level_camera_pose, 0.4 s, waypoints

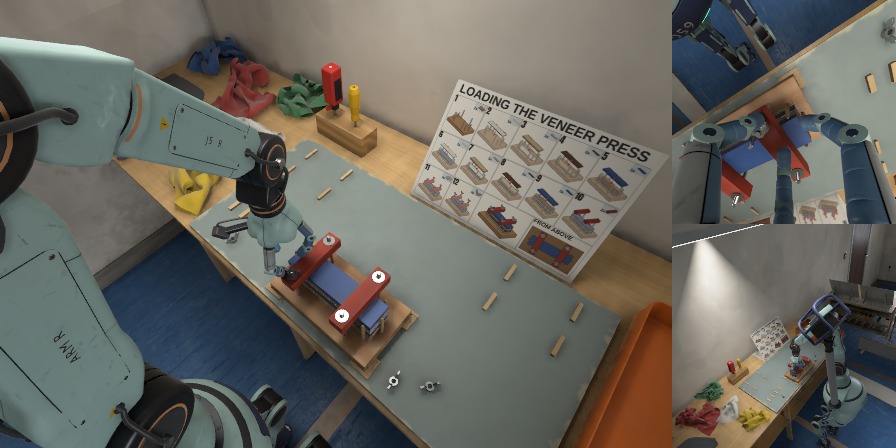R -140 584 378, 0 100 -1, 24 1 97, 46, tips 0 -34 147, 26 15 146, -25 15 146. Base. Camera 741, -6 79 61, 100 7 0
R465646344500600499524501597046t500500500i500500500m500500500 B500500500

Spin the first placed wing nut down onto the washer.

R471646348500600499524501597042t500506499m499501500 B499499500
